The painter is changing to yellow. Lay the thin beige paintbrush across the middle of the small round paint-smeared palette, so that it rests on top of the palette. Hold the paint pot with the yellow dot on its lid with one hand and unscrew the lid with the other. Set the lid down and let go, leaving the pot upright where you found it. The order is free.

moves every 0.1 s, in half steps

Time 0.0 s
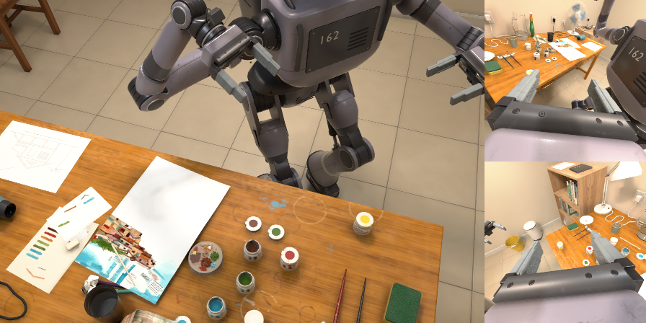C553 R502662422568539438433501426094e428702461 L612697454408525468467499594094e666727529

R500500500500500500492 L500500500500500500496
R488510496 L492508490500498500500
R468526487503502503484 L480520473500494500493
R448544477506504504500 L468534454501490497500
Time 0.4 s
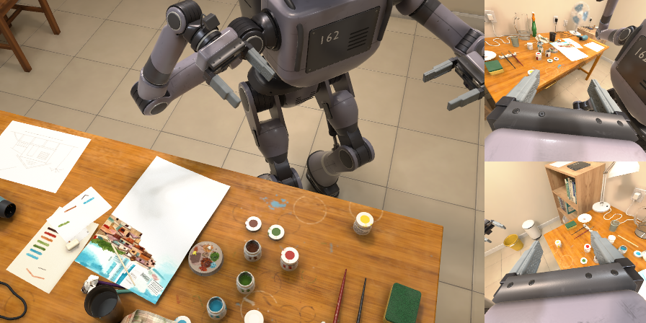C553 R498666420567541438432501427091e429706461 L609700450409525466464499593087e665727528

R435556471506506504476 L461542441501486497489
R426564468506506506500 L454546433501482497500
R421568467506506506492 L450552428503482495496
R419568466508506506500e515556525 L450554428503482495500
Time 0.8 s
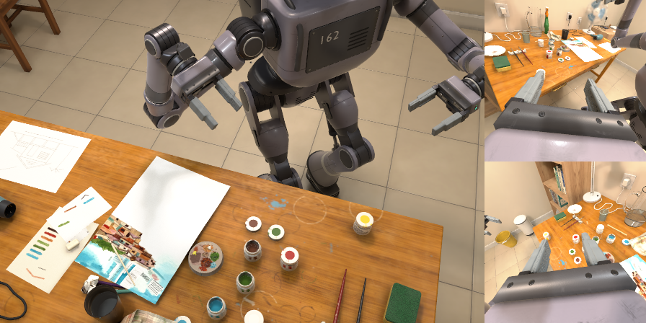C553 R482680413563546437429502430062e434721463 L599710436415528456454499589079e660731522

R418570464509506508492e498538543 L452556427501480497496
R419568466507506508500e490526552 L450558428501480497500
R419568466506506506492e488518553 L450560428501480496500
R419568466506508506500e493516541 L453560429501480496500
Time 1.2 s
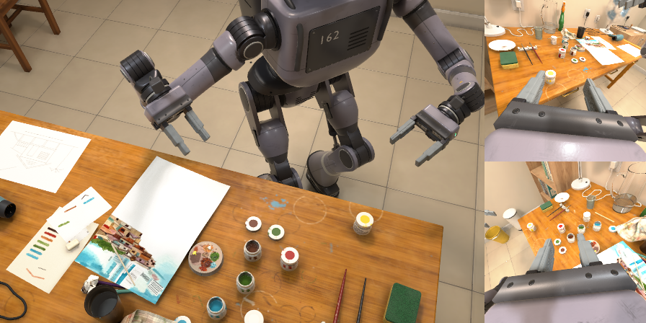C553 R464695405558552438426502433046e433728473 L588723420423530444442499581075e652734515

R419568466507508508492 L454562433501482497500
R419566466507506508500 L455564435501486497500
R419568466506506506494 L453568436501486497500
R421570466508508506500 L457566441501486497500
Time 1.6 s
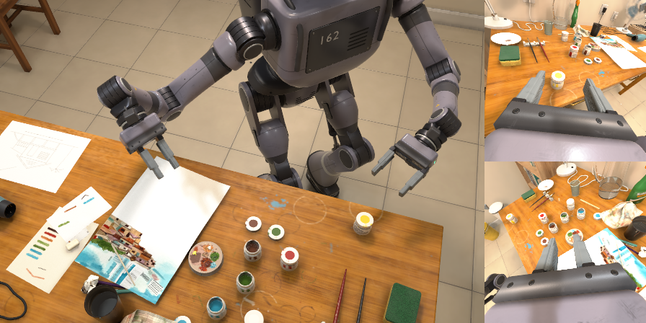C553 R446709398552558438423502437032e433731477 L578736406429532437433500575075e641737507

R422570463509508508500 L462564450501488497500
R424570462507508508500 L469554458501490497500
R426572462507508508500 L474544467501490497500
R429574459506506506500 L485528480
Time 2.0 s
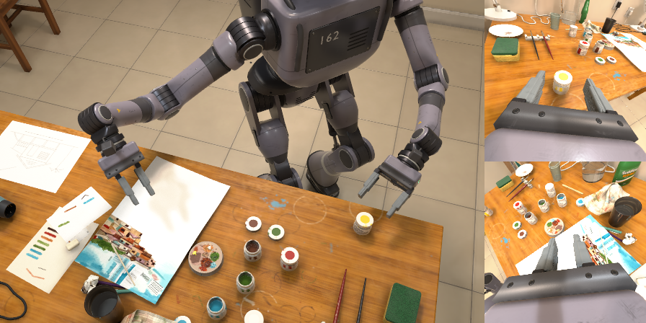C553 R430725390546565439419502441032e432729477 L572747398434533432428500570075e632739503

R435576457504506507500
R440578453504506505500
R444580452504506505500 L500500500
R449576450504506505500
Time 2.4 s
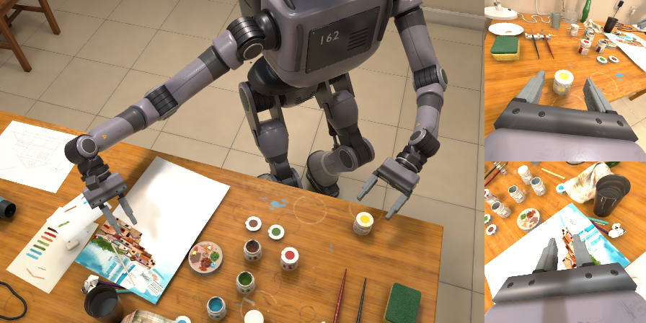C553 R417743380542569440417501444032e431725473 L572748397435533432428500569075e631739502

R458572451
R467562458501504504500
R474548467503504503500
R482528479
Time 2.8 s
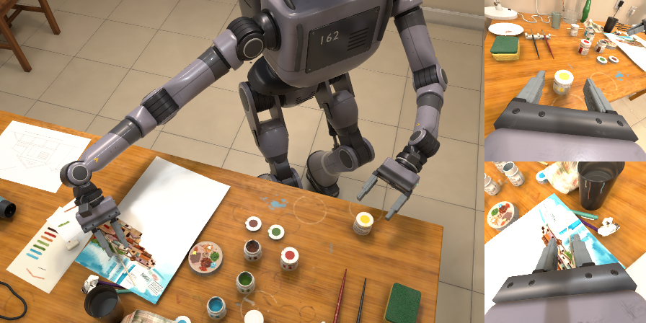C553 R411756372539571441416501445032e432718463 L572748397435533432428500569075e631739502

hold
hold
hold
R499500498500502500500
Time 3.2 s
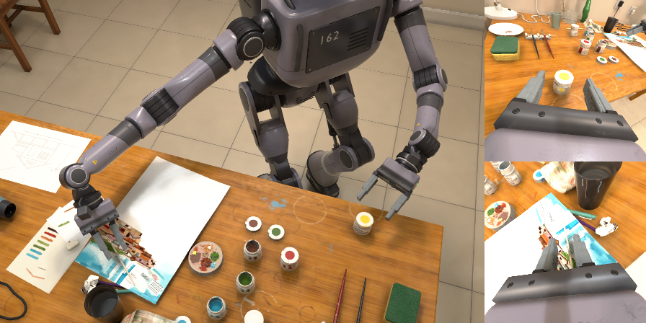C553 R410756372539571441416500445032e433717461 L572748397435533432428500569075e631739502

R499502498500502500492
R499506498
R499510498
R497510499500498500500
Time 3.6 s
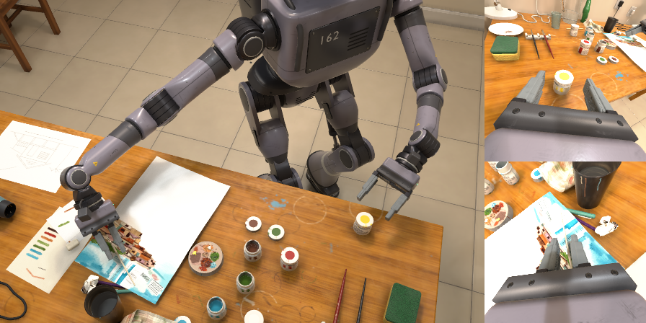C553 R410758371539571441416500446024e433717460 L572748397435533432428500569075e631739502

R497510499
R498510501
R498512501
R498512501
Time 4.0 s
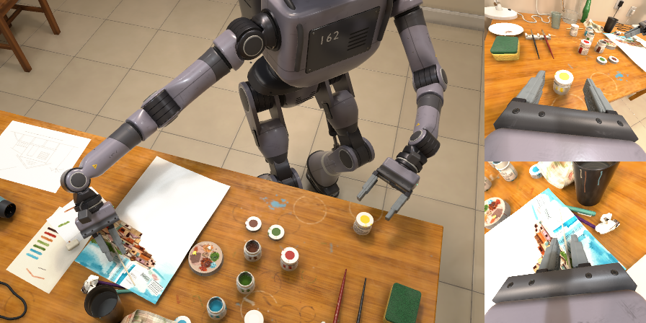C553 R409760371539571441416500445024e434716459 L572748397435533432428500569075e631739502

R500510500
R500512500
R500512500
R500512500
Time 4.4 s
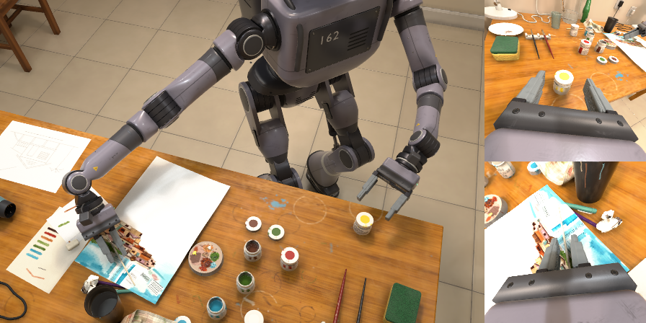C553 R409762371539571441416500445024e435717458 L572748397435533432428500569075e631739502

R500512500
R500512500
R500500500
hold
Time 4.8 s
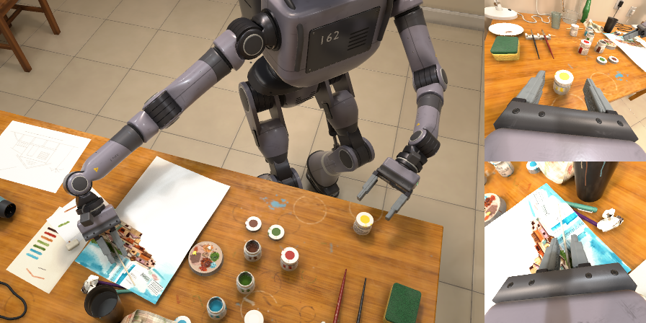C553 R409763371539571441416500445024e435717458 L572748397435533432428500569075e631739502

hold
hold
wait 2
R500500500500500500476
hold
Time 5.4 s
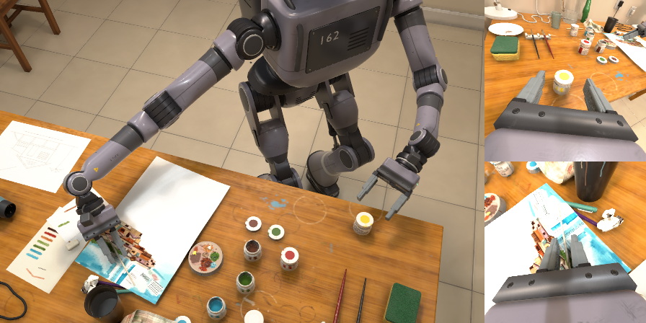C553 R409763371539571441416500445024e435717458 L572748397435533432428500569075e631739502

hold
hold
hold
hold
hold
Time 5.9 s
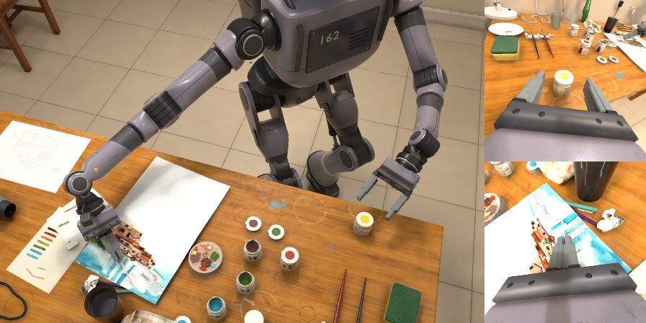C553 R409763371539571441416500445003e435717458 L572748397435533432428500569075e631739502

hold
R504478499 L497506497500500500497
R512454498500502500500 L494512494500500500496
R529436499501506502500 L494512494
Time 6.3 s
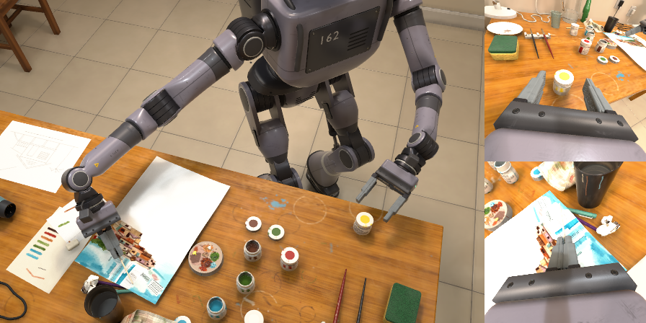C553 R410758371538571441416500446003e433717460 L571749396435533432428500569073e630739502

R546434499501508502500 L494514494500500500497
R561446499502516499500e494534544 L493514492
R575462498502524499500e503542539 L493514492
R586482498503530501500 L493512492
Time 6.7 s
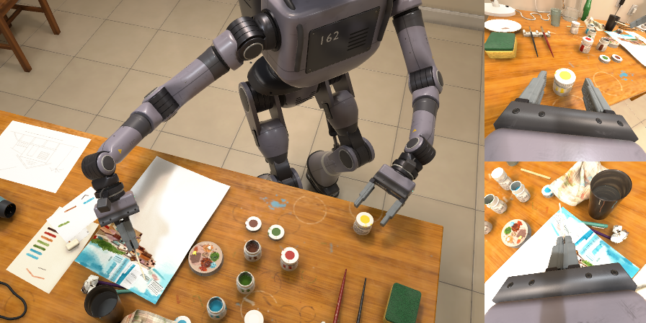C553 R423747371530572438410500457003e431724471 L570752395434533432428500570070e627739501

R594492498503530501500 L493514492500500500497
R596502497504530501500 L491516492
R596506497504532499500 L493514492
R592510498504532499500e513518496 L494512494
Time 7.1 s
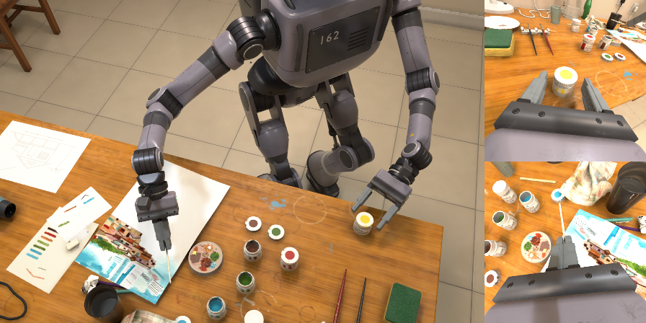C553 R446747371512574434402500481003e433729475 L568755393434533432428500570067e624739499

R587516500503530501500e518518485 L494510494
R578524499503522501500 L496508493
R567532498502514499500 L496508495500500500497
R551534500502508499500 L496508495
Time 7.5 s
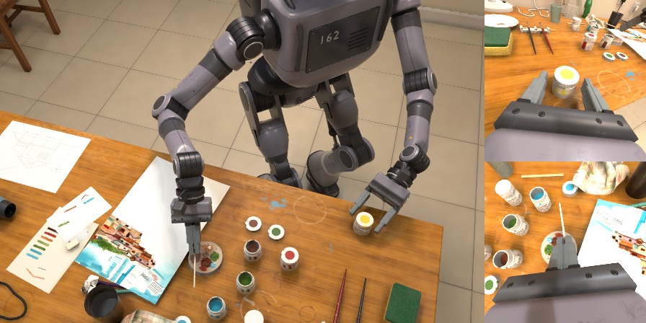C553 R462753371502575434400499496003e436732472 L567757392434533432428500570067e622739498

R534530501500506500500 L496508495
R517518501
hold
hold
hold
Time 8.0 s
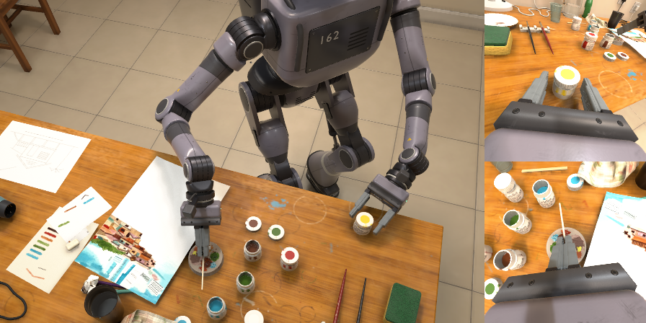C553 R465756371501575434400500498003e438735471 L566758391435533432428500569064e621738498

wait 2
R500502500
R502508499
R501512497
R501512497
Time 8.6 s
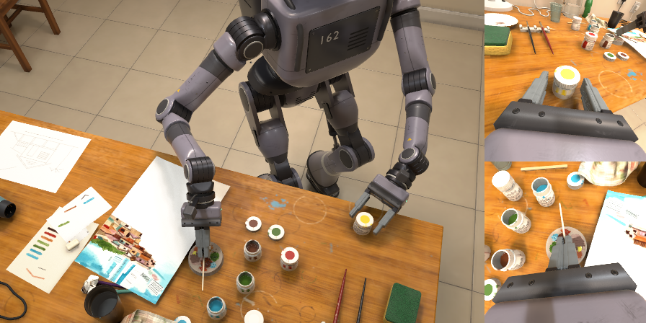C553 R465757371501575434400499498003e439735471 L566758391435533432428500570064e621738498

R501510497
R501510497
R502510499
R500512500
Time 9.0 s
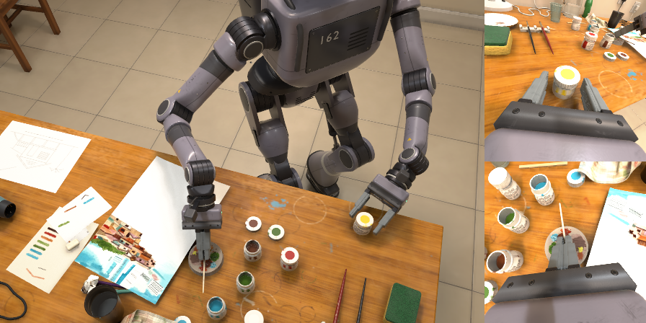C553 R466759370501575434400499498003e439736471 L566758391435533432428500570064e621738498

R500500500
hold
hold
hold
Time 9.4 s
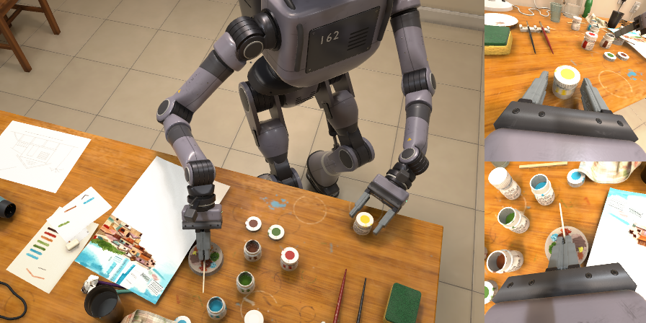C553 R466759370501575434400500498003e439736471 L566758391435533432428500570064e621738498

hold
hold
R500500500500500500512
hold
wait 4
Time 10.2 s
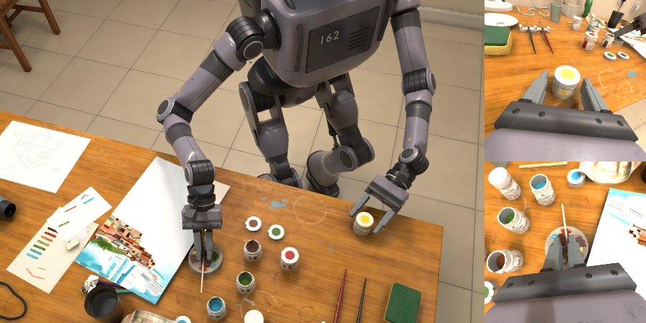C553 R466759370501575434400500498015e439736471 L566758391435533432428500570064e621738498

hold
hold
hold
hold
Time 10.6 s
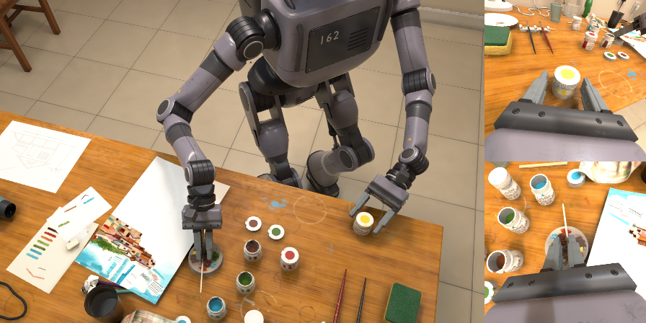C553 R466759370501575434400500498015e439736471 L566758391435533432428500570064e621738498

hold
hold
hold
R503476501 L499506498500500500494
R507450502501502497503 L497512497500500500490
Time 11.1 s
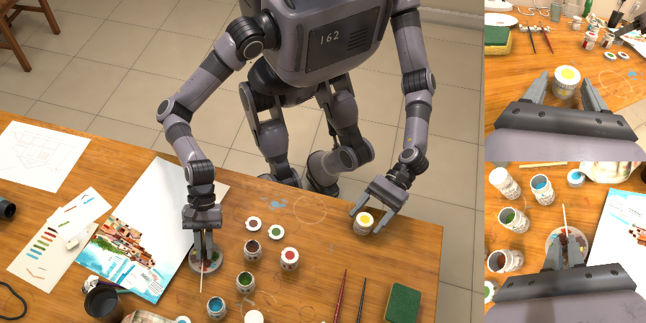C553 R466757370501575434400500498015e439735471 L566758391435533432428500570064e621738498

R516426503504508492500 L497512497
R525418504510516486508 L497510497500500500486
R544420511513522483500
R564432514514526480511 L500502500500500500483
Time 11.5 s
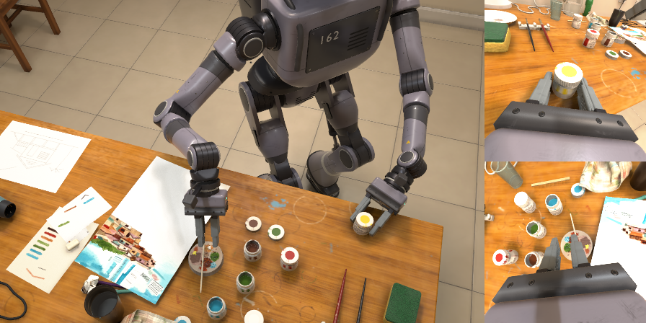C553 R470743371501578437400507506023e439729462 L566760390435533432428500569050e619738497

R584454516516530480500
R597476518518534477506e539474434
R604494520520538477500e538470439
R600500521520540477507e548474442
